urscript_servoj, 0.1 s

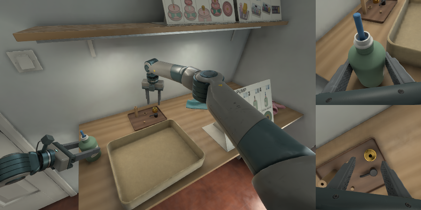R joints 92 12 -97 42 -89 83 -125, 833 -164 92, 10 -4 -99, -41 -91 -1, 62. L joints 70 68 -92 129 -142 28 -141, 581 198 65, 58 -58 -57, -71 -71 0, 71. Torso joints 625. Head -14 36. Camera 141 -20 586, 78 -20 -59, -24 -97 0
servoj([1.6009, 0.2084, -1.6958, 0.7392, -1.5454, 1.4422, -2.1856]) # right
rq_move(131) # right
servoj([1.2160, 1.1851, -1.6088, 2.2446, -2.4717, 0.4957, -2.4538]) # left
rq_move(113) # left
set_torso([0.625])
set_head([-0.2436, 0.6272])

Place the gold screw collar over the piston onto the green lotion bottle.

servoj([1.5727, 0.1855, -1.7007, 0.6638, -1.5527, 1.4217, -2.2426]) # right
servoj([1.2160, 1.1840, -1.6097, 2.2429, -2.4702, 0.4951, -2.4539]) # left
rq_move(134) # left
set_head([-0.2409, 0.6274])
